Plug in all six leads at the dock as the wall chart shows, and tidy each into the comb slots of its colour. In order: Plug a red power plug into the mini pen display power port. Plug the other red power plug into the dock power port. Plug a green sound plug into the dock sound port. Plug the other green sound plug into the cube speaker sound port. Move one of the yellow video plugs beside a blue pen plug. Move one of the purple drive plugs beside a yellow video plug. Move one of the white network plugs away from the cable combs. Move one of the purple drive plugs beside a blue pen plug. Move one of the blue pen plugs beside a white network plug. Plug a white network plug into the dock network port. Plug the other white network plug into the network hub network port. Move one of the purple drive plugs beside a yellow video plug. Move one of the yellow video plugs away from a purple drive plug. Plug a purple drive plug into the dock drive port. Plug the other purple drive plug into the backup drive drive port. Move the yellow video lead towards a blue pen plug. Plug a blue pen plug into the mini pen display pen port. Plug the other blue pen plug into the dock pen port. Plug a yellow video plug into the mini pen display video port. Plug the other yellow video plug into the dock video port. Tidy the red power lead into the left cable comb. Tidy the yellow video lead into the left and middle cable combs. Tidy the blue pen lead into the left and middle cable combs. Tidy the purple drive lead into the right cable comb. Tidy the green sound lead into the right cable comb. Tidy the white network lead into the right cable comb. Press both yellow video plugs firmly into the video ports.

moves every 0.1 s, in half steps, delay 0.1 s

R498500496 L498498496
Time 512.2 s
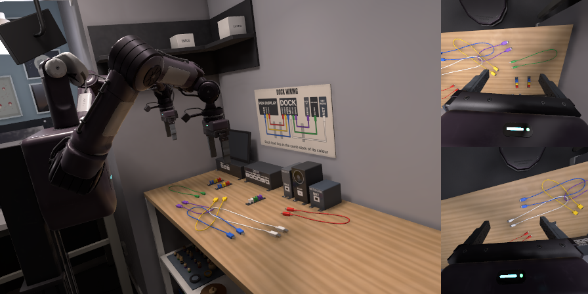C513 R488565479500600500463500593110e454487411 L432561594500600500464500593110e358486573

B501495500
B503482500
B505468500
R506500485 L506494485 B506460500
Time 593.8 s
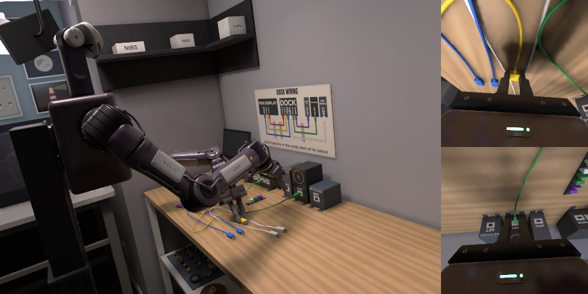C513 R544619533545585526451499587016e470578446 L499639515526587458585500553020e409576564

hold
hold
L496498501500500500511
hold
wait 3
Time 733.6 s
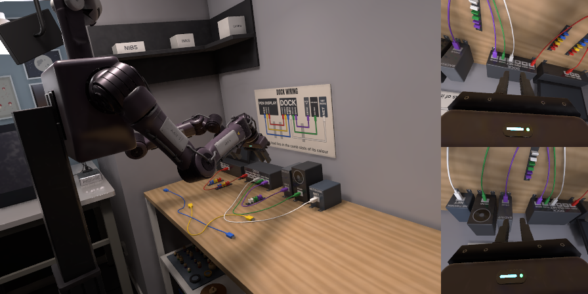C513 R533595556539586534434500575022e470560458 L505596593538586533435500576023e396558561

R470514484498498502500 L498510498
R448526474497496504500 L498518498
R429536469493496507500 L498524498
R415544465491496509500 L498530498
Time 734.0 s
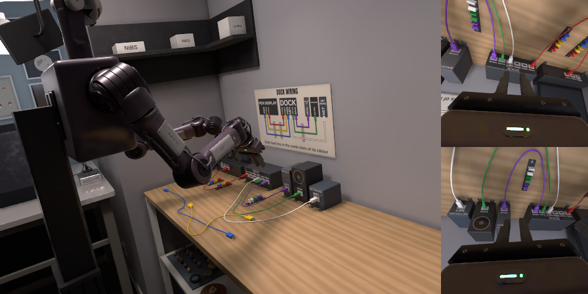C513 R525599552536587533433500574019e466563455 L505599593538586533435500576023e395558562

R411546463493494509500 L498532498
R411546463493494509500 L498532498
R410546461491494509500 L498532498
R410546461491494507500 L498534500
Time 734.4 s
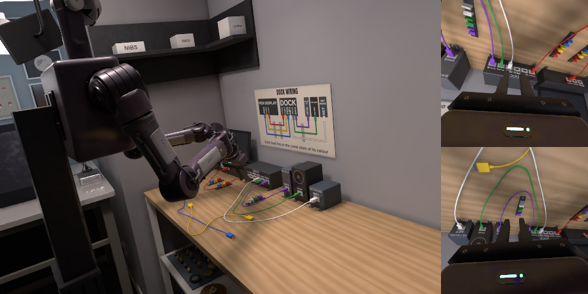C513 R505609544529591529430499571019e457569446 L505607593538586533435500576023e395557562

R412548461491494507500 L498532500
R412548461491494509500 L498532498
R413546463491494509500 L498532498
R415544465491494507500 L500530498
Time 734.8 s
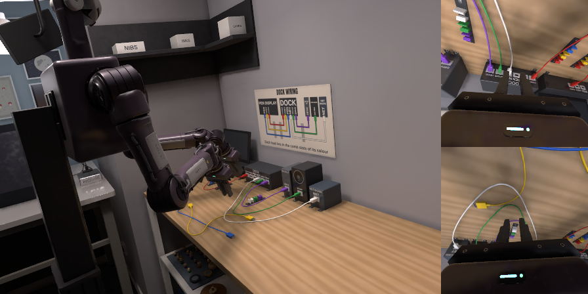C513 R486620536522595524427500568019e450572437 L505615593538586533435500576023e395557562

R421540466493496507500 L500526500
R442530473495496505500 L498520498
R462518485497498504500 L498514498
R481508492
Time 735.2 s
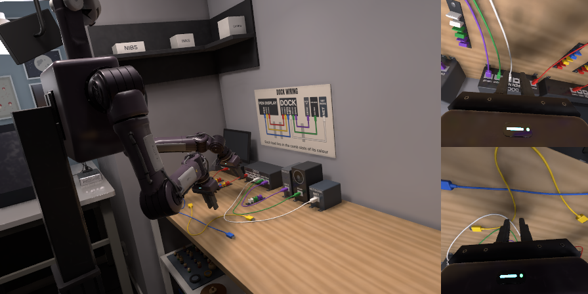C513 R471628530517597520424500565019e447572430 L505620593538586533435500576023e396557562

hold
hold
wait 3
R500500498 L498498496
R502500498
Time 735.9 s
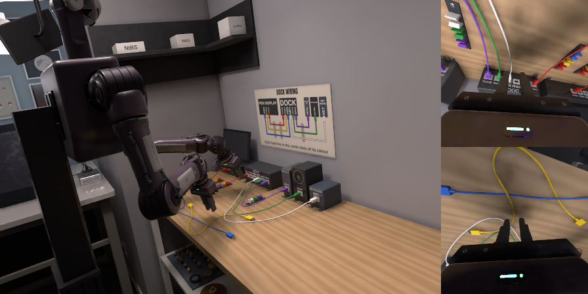C513 R469629529516597519424500566019e446572430 L505621593538586533435500576023e396557562

hold
hold
hold
R500506498500498500500
R500518498
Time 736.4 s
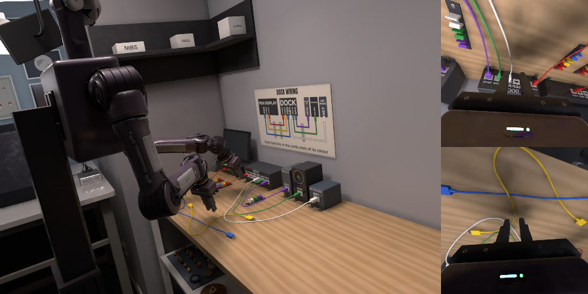C513 R470629529516597519424500566019e446572429 L505621593538586533435500576023e396557562

R500528498500498498500
R500534498500496498500
R500534498
R498530500
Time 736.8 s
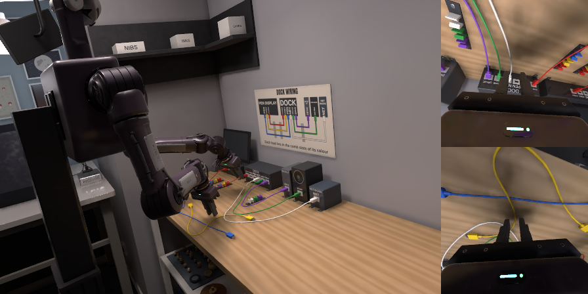C513 R470635529516597519423500564019e448572430 L505621593538586533435500576023e396557562

R498522500
R498512498500500500500
R498504498
hold
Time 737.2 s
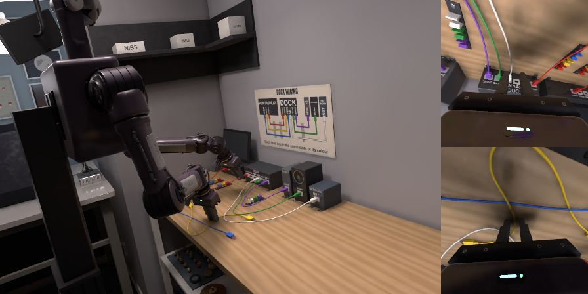C513 R470640529516597519423501563019e449572430 L505621593538586533435500576023e396557562

R500500498500500500480
hold
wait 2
R498498498
hold
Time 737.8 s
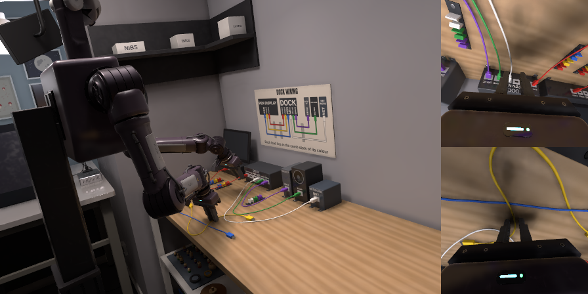C513 R470640529516597519423500563012e449572430 L505621593538586533435500576023e396557562

hold
R498490498
R498480496
R493464493
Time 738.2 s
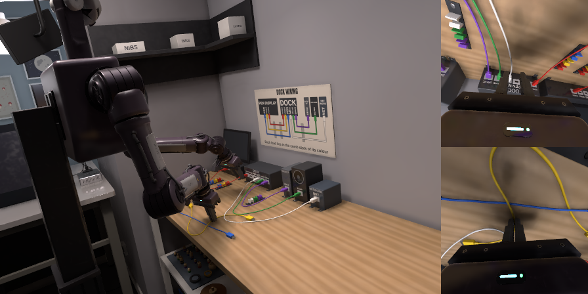C513 R470639529516597519423501563002e449572430 L505621593538586533435500576023e396557562

R489448489
R482436486
R480432482
R479430480
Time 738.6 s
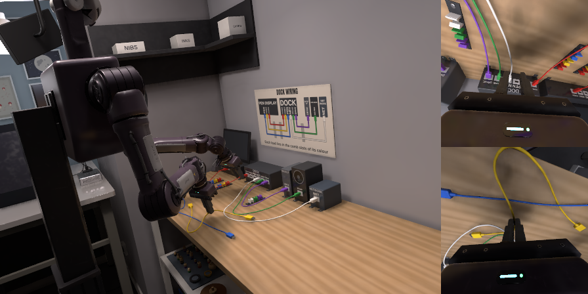C513 R468629527516597519423500563002e446572427 L505621593538586533435500576023e396557562

R479430478
R483432478500506500500
R488436473500512500500
R496440468500518500500e485500494
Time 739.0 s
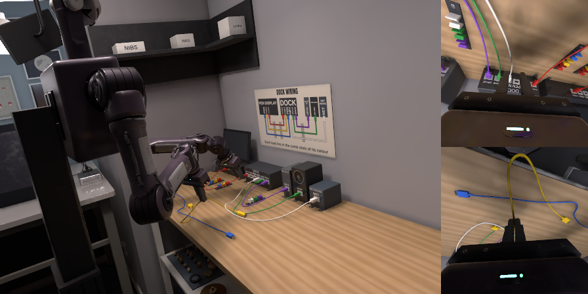C513 R464613523516597519424500565002e441572424 L505621593538586533435500576023e396557562

R503444463500524500500e487500494
R505446461498526500500
R507446461498526500500
R507446461500526500500
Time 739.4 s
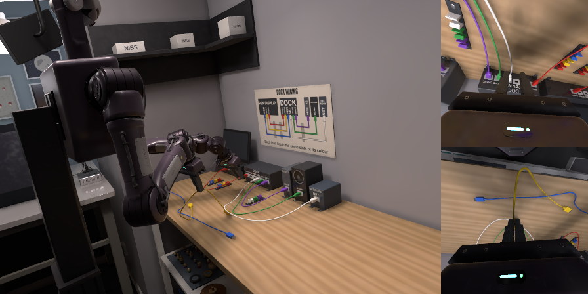C513 R464601515519597516436500577002e439572421 L505621593538586533435500576023e396557562

R506452465500524498500
R503464473500518498500
R502476484500512500500
R499488492
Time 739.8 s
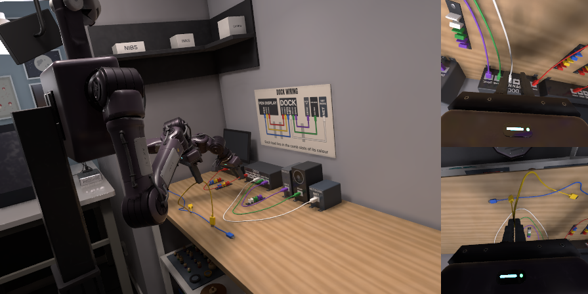C513 R465590508522597512450500587002e439571419 L505621593538586533435500576023e396557562

hold
hold
hold
hold
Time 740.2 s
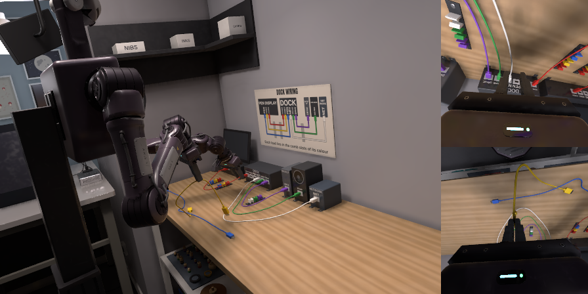C513 R465589507522597512452500588002e439572419 L505621593538586533435500576023e396557562

hold
hold
hold
hold
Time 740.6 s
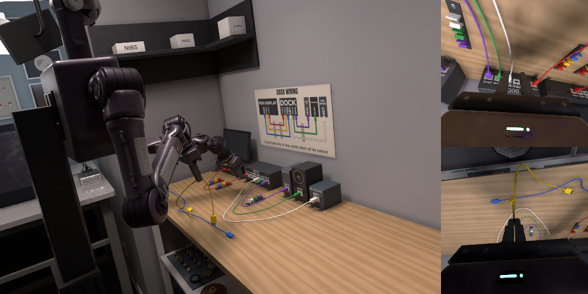C513 R465589507522597512452500588002e439572419 L505621593538586533435500576023e396557562

hold
hold
hold
hold
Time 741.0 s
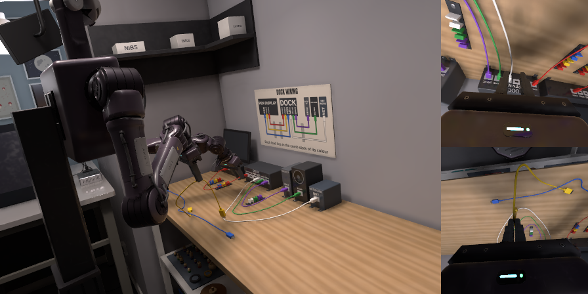C513 R465589507522597512452500588002e439572419 L505621593538586533435500576023e396557562

hold
hold
hold
hold
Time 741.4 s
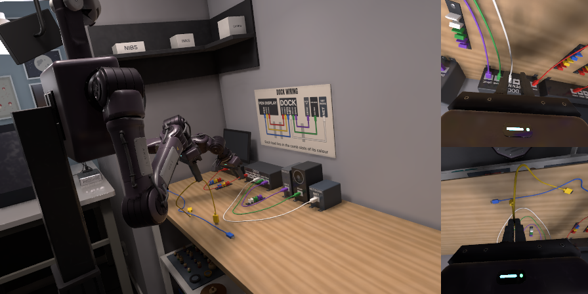C513 R465589507522597512452500588002e439572419 L505621593538586533435500576023e396557562

hold
hold
hold
hold
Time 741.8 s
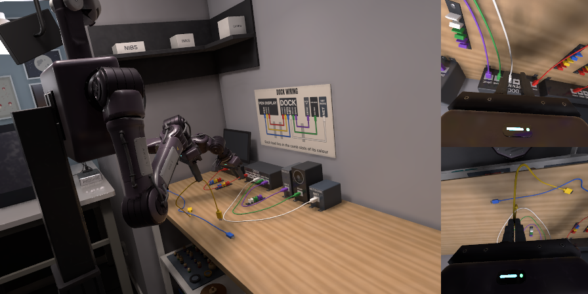C513 R465589507522597512452500588002e439572419 L505621593538586533435500576023e396557562

hold
hold
hold
hold
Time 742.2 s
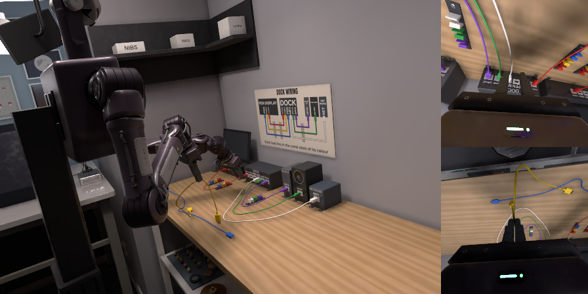C513 R465589507522597512452500588002e439572419 L505621593538586533435500576023e396557562

hold
hold
hold
hold
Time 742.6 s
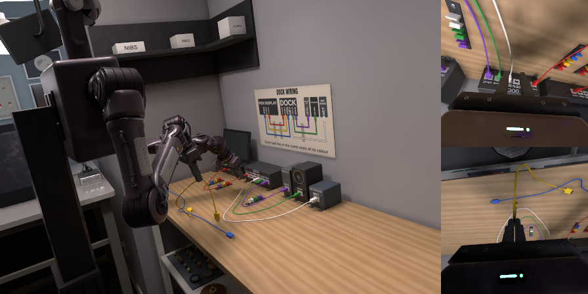C513 R465589507522597512452500588002e439572419 L505621593538586533435500576023e396557562

hold
hold
hold
hold
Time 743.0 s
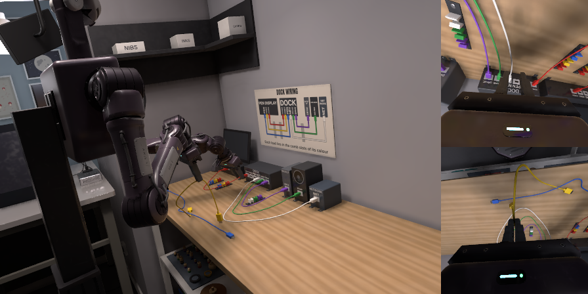C513 R465589507522597512452500588002e439572419 L505621593538586533435500576023e396557562

hold
hold
hold
hold
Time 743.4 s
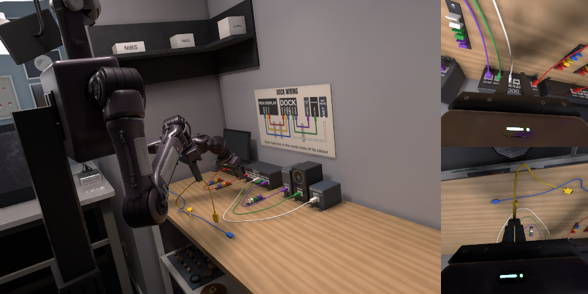C513 R465589507522597512452500588002e439572419 L505621593538586533435500576023e396557562

hold
hold
hold
hold
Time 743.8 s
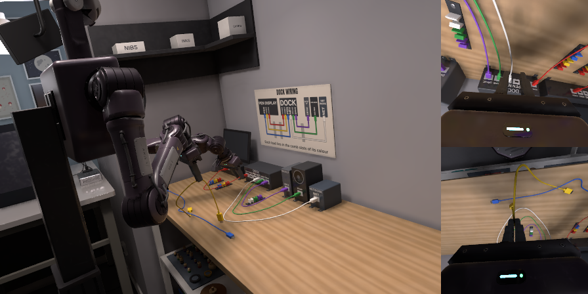C513 R465589507522597512452500588002e439572419 L505621593538586533435500576023e396557562

R510498497500504500500
R521498493500510500500
R537500491500516500500
R553502489500522500500
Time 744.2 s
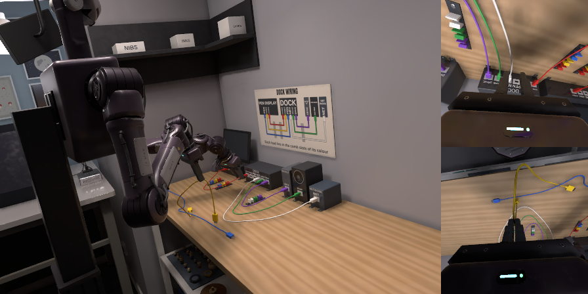C513 R468589507522597511455500589002e439572419 L505621593538586533435500576023e396557562

R563500488500526500500
R567500487500528498500
R567500487500528498500
R567500485500528498500
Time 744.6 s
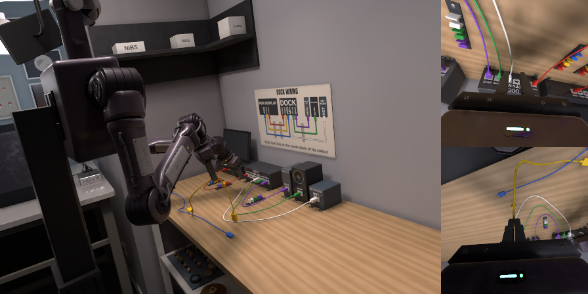C513 R481589504524597506473500596002e441572422 L505621593538586533435500576023e396557562

R567500485500528498500
R567500485500528500500 L498498498
R567500487500526500500
R563502486500526498500
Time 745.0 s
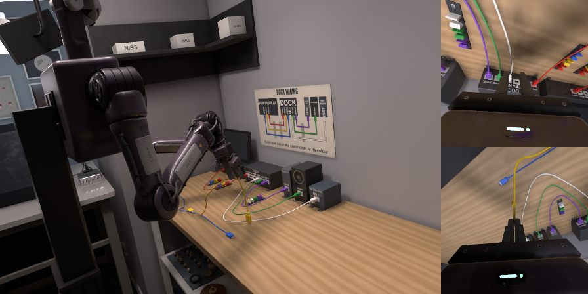C513 R497590501524597501494501600002e445572427 L505621593538586533435500576023e396557562

R548510482500524498500
R531520476500520500500
R510532468502516500500
R491544465502512498500
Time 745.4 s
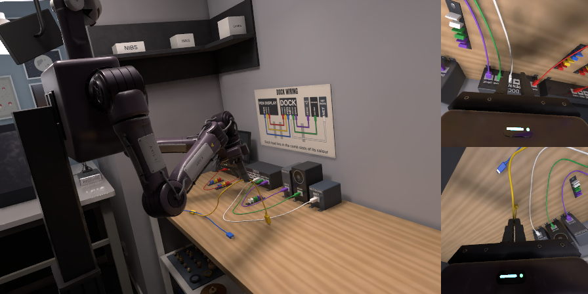C513 R508593498524597496512501599002e449572428 L505621593538586533435500576023e396557562

R483548464500510498500
R481550462500510500500 L498498498
R483550462500510500500
R483550464500508500500
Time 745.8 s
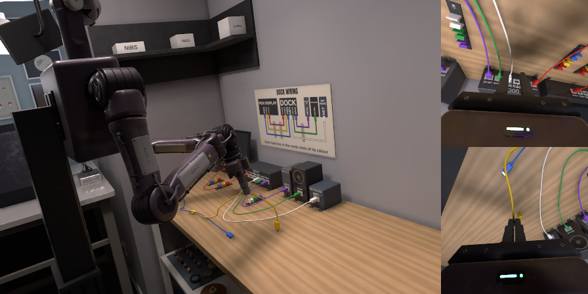C513 R506603490524597495521500598002e444571419 L505621593538586533435500576023e396557562

R481550464500508500500
R479550462500510500500
R475546465500508500500
R474542467500506500500
